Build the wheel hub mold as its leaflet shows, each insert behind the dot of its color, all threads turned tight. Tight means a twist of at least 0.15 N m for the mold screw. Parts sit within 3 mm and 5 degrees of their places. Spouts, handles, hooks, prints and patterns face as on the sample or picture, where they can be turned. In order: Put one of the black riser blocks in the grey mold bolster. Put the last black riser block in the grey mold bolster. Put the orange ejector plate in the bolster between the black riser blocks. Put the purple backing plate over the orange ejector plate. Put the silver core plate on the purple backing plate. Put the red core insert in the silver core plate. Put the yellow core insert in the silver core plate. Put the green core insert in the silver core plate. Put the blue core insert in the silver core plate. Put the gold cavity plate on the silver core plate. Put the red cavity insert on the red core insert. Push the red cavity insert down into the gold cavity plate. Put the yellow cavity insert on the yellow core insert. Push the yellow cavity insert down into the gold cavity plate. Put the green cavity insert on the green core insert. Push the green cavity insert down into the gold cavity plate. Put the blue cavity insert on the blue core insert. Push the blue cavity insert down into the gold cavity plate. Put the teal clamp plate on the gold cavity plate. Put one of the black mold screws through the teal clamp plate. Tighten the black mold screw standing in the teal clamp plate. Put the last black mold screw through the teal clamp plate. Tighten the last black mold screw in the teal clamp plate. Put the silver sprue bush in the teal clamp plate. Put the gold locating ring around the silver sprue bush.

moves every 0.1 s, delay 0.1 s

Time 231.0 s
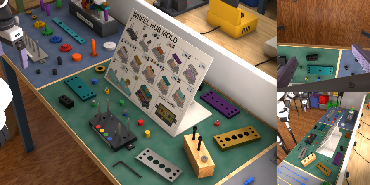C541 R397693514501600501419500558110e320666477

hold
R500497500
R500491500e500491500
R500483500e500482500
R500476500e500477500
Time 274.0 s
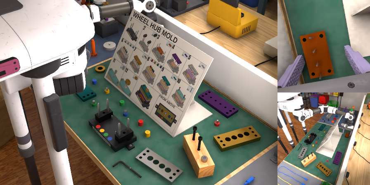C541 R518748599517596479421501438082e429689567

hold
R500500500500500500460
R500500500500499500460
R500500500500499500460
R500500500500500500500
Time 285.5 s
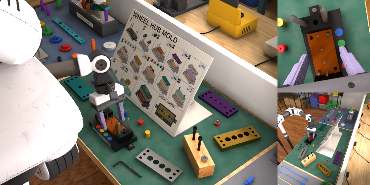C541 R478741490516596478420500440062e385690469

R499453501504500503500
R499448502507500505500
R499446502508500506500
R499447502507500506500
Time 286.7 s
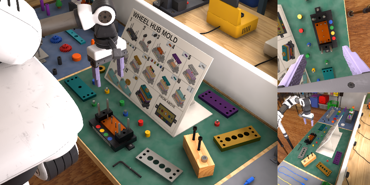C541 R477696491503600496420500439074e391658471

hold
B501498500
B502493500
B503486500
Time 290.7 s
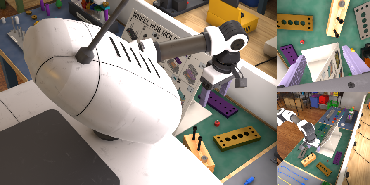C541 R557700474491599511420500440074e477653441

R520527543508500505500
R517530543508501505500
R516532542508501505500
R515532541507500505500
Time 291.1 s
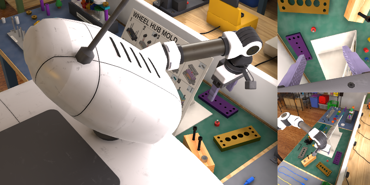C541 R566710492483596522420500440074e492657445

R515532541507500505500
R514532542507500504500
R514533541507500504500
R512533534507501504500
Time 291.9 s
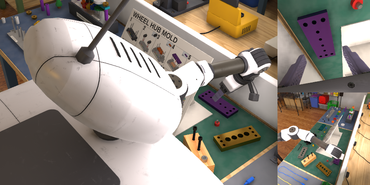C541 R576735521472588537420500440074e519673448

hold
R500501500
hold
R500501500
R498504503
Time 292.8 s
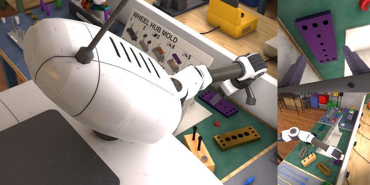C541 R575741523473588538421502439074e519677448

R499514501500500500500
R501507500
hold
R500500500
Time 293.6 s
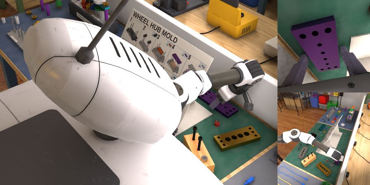C541 R575747524472588538421502439059e520680448

R500500500500500500490
R500500500500500500490
R500500500500500500490
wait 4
R500494500
R500486500
R500470500
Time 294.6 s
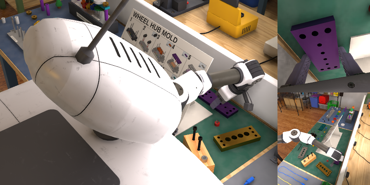C541 R575747524472588538421502439058e519680448

R500457500
R500448500
R500445500
R500443501
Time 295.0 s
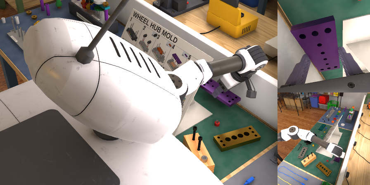C541 R575731524473588538421502439058e518671448

R500443501
R500444500500500501500
R500444499499500501500
R499444496
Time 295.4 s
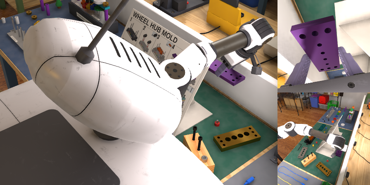C541 R574707524472588538421501439058e520660445

R498446491
R496451479
R492458468500500501500
R489471458
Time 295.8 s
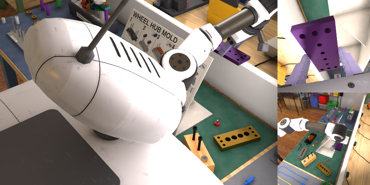C541 R574685519472588537421501439058e521650441

R488483450e460481496
R487492446
R487497446
R488500449500500500500
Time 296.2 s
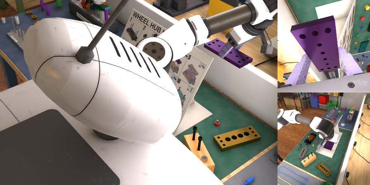C541 R569676500471588538421500439058e505640439

R490500455
R492500467
R495500479
R498501490
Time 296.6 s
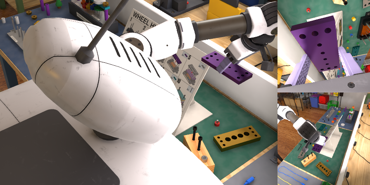C541 R565676481471588538420500439058e495636436

hold
hold
hold
B500501500
B499504500
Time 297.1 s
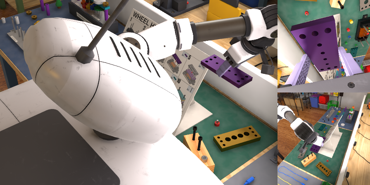C541 R564676479471588537421500439058e494636436

B497509500
B496514500
B495518500
B494522500
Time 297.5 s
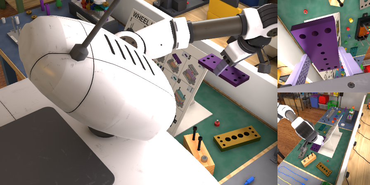C541 R562676481471588538421500439058e491636438

B492526500
B491530500
B490534500
B490537500
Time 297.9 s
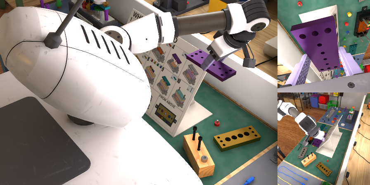C541 R553676487471588537421500439058e482636445

B489539500
B488541500
B487542500
B487543500
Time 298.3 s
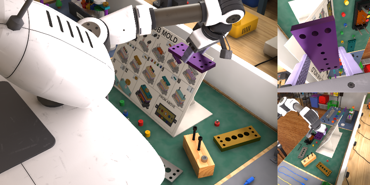C541 R539676498471588537421500439058e468636455

B487544501
B487545501
B487545500
B488544500
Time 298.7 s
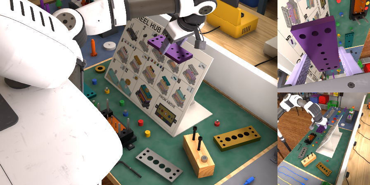C541 R523676509471588537421500439058e452636467

B488542500
B488540500
B489538500
B490535500
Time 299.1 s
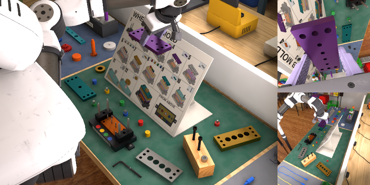C541 R508676521471588537421500439058e437636478

B491532500
B492529500
B493526500
B494521500
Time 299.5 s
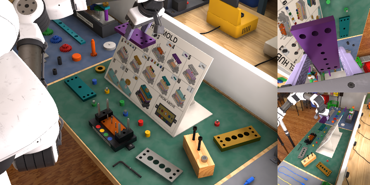C541 R496676529471588537421500439058e426636487

B495517500
B496512500
B497508500
hold
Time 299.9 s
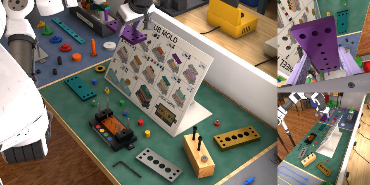C541 R490676534471588537421500439058e419636491

hold
hold
hold
hold
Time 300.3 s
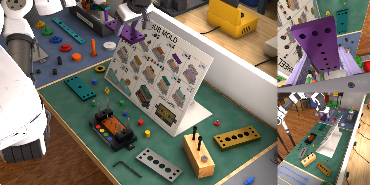C541 R489676534471588537421500439058e419636492

R499503496
R498507490
R496514481
R494521474
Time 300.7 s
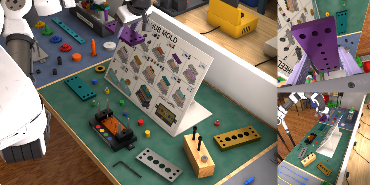C541 R489678533471588538421500439058e418636492

R493528467
R492531463
R492532461500501500500
R492532462
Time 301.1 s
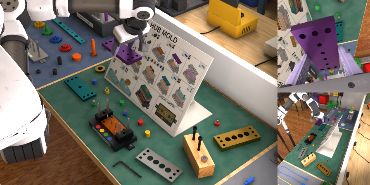C541 R486689520471588538421500439058e412638492

R492532462
R492532461
R492532461
R492531463500501500500
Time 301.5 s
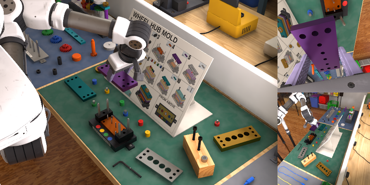C541 R483704503472588538420500440058e410640493

R493531469
R495530476
R498523486
R499515494
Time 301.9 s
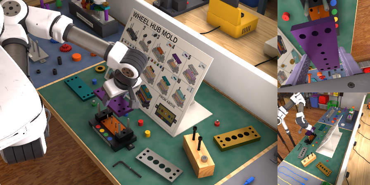C541 R480717490472588538420500440058e413644495

R500507499
hold
hold
hold
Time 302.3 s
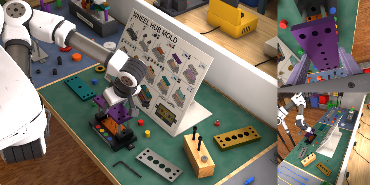C541 R479722489472588538420500440058e414645496

R500499500
R500500500
R500502500
R500504500
R500504500501501499500
R500504500
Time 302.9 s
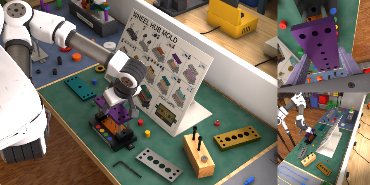C541 R479723489472588538420500440058e414646497

R500503500500500500500
R500504499
R500503499
R500503500
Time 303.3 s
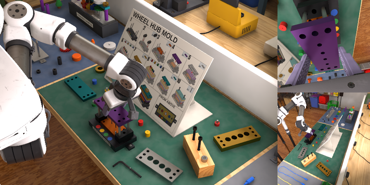C541 R479725489473588538419501441058e414647497

R500501500
hold
hold
R500504500
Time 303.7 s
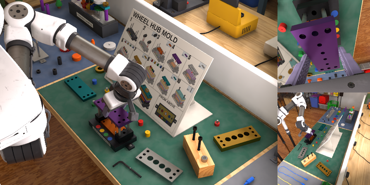C541 R479726489473588538419501441058e415647497

R500510500
R500517500
R500521500
R500519499
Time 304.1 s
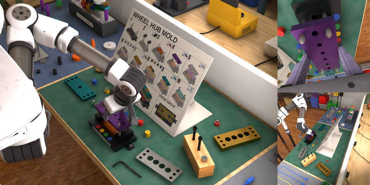C541 R479731489473588538420501441058e416649498

R500515499
R500509500
R500505500
hold
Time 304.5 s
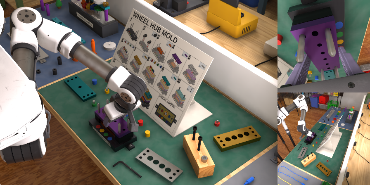C541 R479737489473588538420501441058e418653500

hold
hold
R500499500500500500513
hold
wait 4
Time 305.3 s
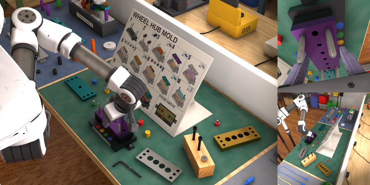C541 R479737489473588538419501441070e418653500

R500499500
R500494500
R500486500500500500503
R500473500498499499500e488490495
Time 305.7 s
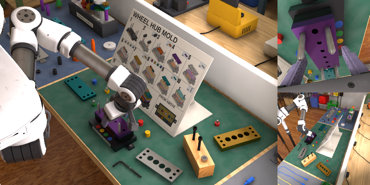C541 R479735489473588538419501441074e417652500

R500461499496498497500
R502453496494496496500
R506453492492495495500
R518472481491495493500
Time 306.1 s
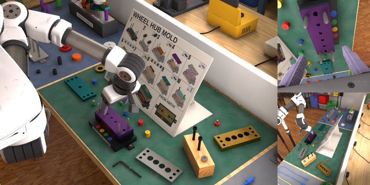C541 R480718487476592531422501438074e411647496

R529495469490495491500
R535513463491495492500
R536522462492496493500
R536526462493496493500
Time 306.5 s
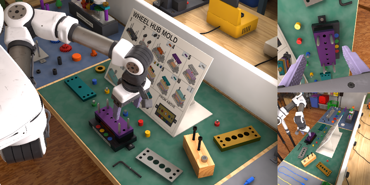C541 R492717474485597517426501432074e416648498

R536526463493496493500
R536526463492496493500
R535526463493496493500
R530527467494497493500
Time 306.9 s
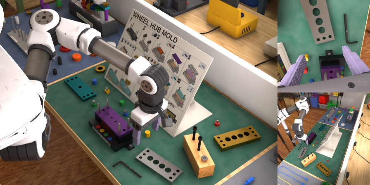C541 R507728459494600506431500428074e432655501

R524526475495497494500
R514522486497498496500
R506516495
R501509499
